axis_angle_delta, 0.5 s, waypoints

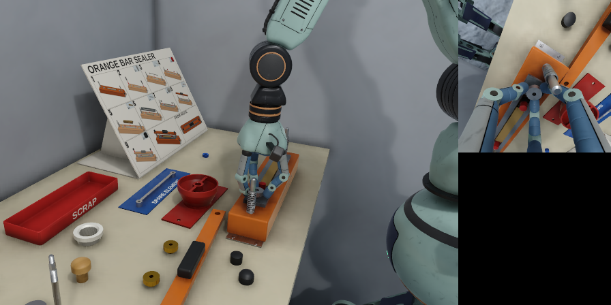R 302 117 80, -1 0 -100, 99 17 -1, 23, tips 0 -20 147, 16 10 148, -17 10 147. Base. Camera 51 748 437, 42 -82 -38, -88 -48 7

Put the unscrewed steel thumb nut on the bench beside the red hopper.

position: 0.0 0.0 0.2; gripper: 0.6; thumb: 0.0 1.0 -0.5; index: -1.2 -0.8 -0.8; middle: 1.2 -0.7 -0.7
base: 0.0 0.0 0.0
